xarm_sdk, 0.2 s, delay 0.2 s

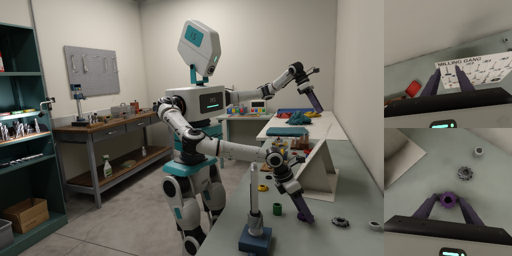R 662 -146 801, 34 30 -89, 66 -75 0, 74. L 570 381 1120, 47 7 -88, 14 -99 0, 48. Base. Camera 938 -1065 1325, -65 73 -19, 75 65 -7
right.set_servo_cartesian([662.2, -146.4, 800.6, 180.0, -26.7, 41.2])
right.set_gripper_position(489)
left.set_servo_cartesian([570.1, 381.3, 1120.4, -179.9, -28.3, 8.1])
left.set_gripper_position(318)
base.move(0.0, 0.0, 0.0)

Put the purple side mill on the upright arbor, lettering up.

right.set_servo_cartesian([662.5, -146.8, 797.9, 180.3, -27.2, 41.1])
right.set_gripper_position(224)
left.set_servo_cartesian([569.9, 381.6, 1120.4, -179.9, -28.3, 8.1])
base.move(-0.1, 0.0, 0.0)
